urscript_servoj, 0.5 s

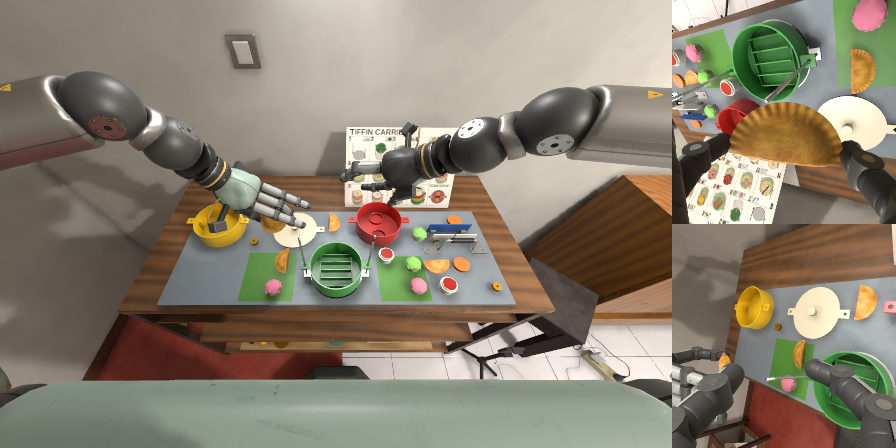R joints 123 56 -117 131 -31 1 -108, 509 -53 356, 38 67 -64, 25 -74 -62, 47, tips 0 -40 145, 23 102 129, 0 24 147, -23 102 129. L joints 112 59 -102 126 -61 16 58, 466 145 293, 12 -45 -89, 29 87 -40, 81, tips 0 51 145, 23 -91 139, 0 -47 147, -23 -91 139. Torso joints 799. Base. Head 0 52. Camera 129 0 698, 61 0 -79, 0 -100 0
servoj([2.1492, 0.9778, -2.0436, 2.2806, -0.5326, 0.0128, -1.8783]) # right
rq_move(161) # right
set_thumb([0.000, -0.040, 0.145]) # right
set_index([0.023, 0.102, 0.129]) # right
set_middle([0.000, 0.024, 0.147]) # right
set_ring([-0.023, 0.102, 0.129]) # right
servoj([1.9560, 1.0359, -1.7814, 2.2012, -1.0610, 0.2752, 1.0052]) # left
rq_move(92) # left
set_thumb([0.000, 0.051, 0.145]) # left
set_index([0.023, -0.091, 0.139]) # left
set_middle([0.000, -0.047, 0.147]) # left
set_ring([-0.023, -0.091, 0.139]) # left
set_torso([0.799])
set_base([0.000, 0.000, 0.0000])
set_head([-0.0014, 0.9073])

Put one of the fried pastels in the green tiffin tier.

servoj([2.1015, 0.9260, -2.0430, 2.2591, -0.4911, -0.0400, -1.9126]) # right
rq_move(206) # right
set_thumb([0.000, -0.028, 0.144]) # right
set_middle([0.000, 0.014, 0.145]) # right
servoj([1.7475, 1.0545, -1.6960, 2.1479, -0.8006, 0.2110, 1.6194]) # left
rq_move(121) # left
set_thumb([0.000, 0.047, 0.145]) # left
set_index([0.023, -0.093, 0.137]) # left
set_middle([0.000, -0.041, 0.147]) # left
set_ring([-0.023, -0.094, 0.136]) # left
set_base([0.000, 0.000, 0.0004])
set_head([0.0006, 0.9074])
